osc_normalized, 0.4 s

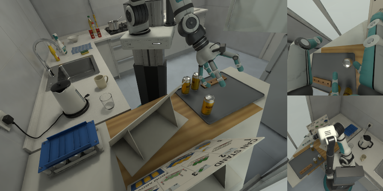R 416 463 286, 24 63 -74, -26 -69 -67, 116, tips 0 -66 147, 113 -37 129, 39 53 147, -39 53 147, -112 -37 129. Camera 942 301 637, -69 -28 -67, -26 96 -13

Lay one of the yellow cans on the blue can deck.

[-0.031, 0.062, -0.337, -0.003, -0.004, -0.018, -0.47, 0.000, 0.000, 0.000, 0.000, 0.000, 0.000, 0.000, 0.000, 0.000, 0.000, 0.000, 0.000, 0.000, 0.000, 0.000]
